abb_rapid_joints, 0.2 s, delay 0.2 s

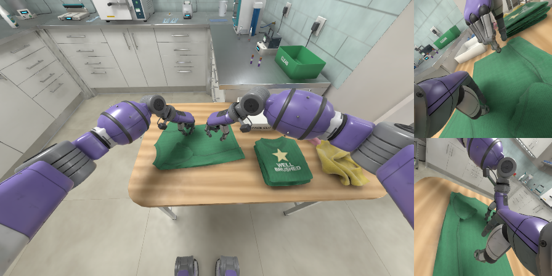R joints 88 38 -77 95 78 -52 -15, 511 -37 880, 0 0 -100, 38 92 0, 21, tips 15 22 124, 15 72 125, 6 43 74, -10 40 66. L joints 76 29 -58 69 78 -56 -39, 586 90 815, 1 0 -100, -45 89 0, 0, tips 15 -36 124, 16 -57 125, 7 -43 73, -10 -41 64. Torso joints 442. Base. Head 0 52. Camera 157 0 1319, 62 0 -78, 0 -100 0
T_ROB_R: MoveAbsJ [88.3,37.8,-77.1,95.3,78.3,-52.1,-15.2], vmax, fine, tool0;
T_ROB_R: g_MoveTo 20.7;
T_ROB_R: Set_thumb [15.2,22.0,124.2];
T_ROB_R: Set_index [15.3,71.9,125.3];
T_ROB_R: Set_middle [6.0,43.5,73.9];
T_ROB_R: Set_ring [-9.9,39.9,65.9];
T_ROB_L: MoveAbsJ [76.3,28.5,-58.3,68.7,77.6,-56.2,-38.9], vmax, fine, tool0;
T_ROB_L: g_MoveTo 0.0;
T_ROB_L: Set_thumb [15.0,-36.0,124.1];
T_ROB_L: Set_index [16.3,-56.5,124.8];
T_ROB_L: Set_middle [6.6,-43.4,73.2];
T_ROB_L: Set_ring [-9.8,-40.7,64.4];
Set_torso [442.1];
Set_base [0.0,0.0,0.0];
Set_head [-0.1,51.7];

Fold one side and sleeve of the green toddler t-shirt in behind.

T_ROB_R: MoveAbsJ [88.5,38.5,-75.6,90.9,78.8,-51.6,-15.4], vmax, fine, tool0;
T_ROB_R: g_MoveTo 21.7;
T_ROB_R: Set_thumb [15.3,21.0,124.2];
T_ROB_R: Set_index [14.5,71.8,125.3];
T_ROB_R: Set_middle [5.9,43.8,74.2];
T_ROB_R: Set_ring [-9.9,40.2,66.8];
T_ROB_L: MoveAbsJ [76.2,28.4,-58.4,68.3,77.6,-56.1,-39.2], vmax, fine, tool0;
T_ROB_L: Set_thumb [14.4,-35.8,124.2];
T_ROB_L: Set_index [16.2,-57.3,125.0];
T_ROB_L: Set_middle [6.6,-43.4,72.4];
T_ROB_L: Set_ring [-9.8,-40.7,64.5];
Set_base [0.0,0.1,0.0];
